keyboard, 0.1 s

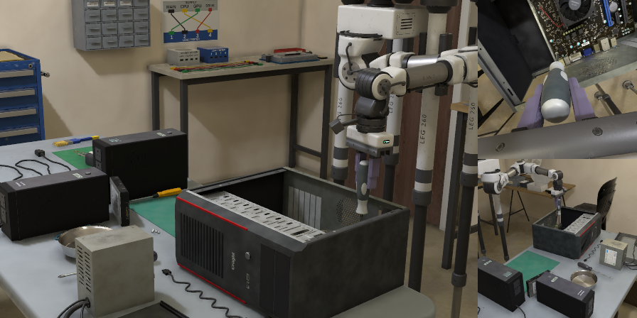R 298 499 1539, -2 100 -1, -49 0 87, 31. Base. Camera 731, 0 28 96, 100 -1 0

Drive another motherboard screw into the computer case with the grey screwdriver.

> s1 e12 x9
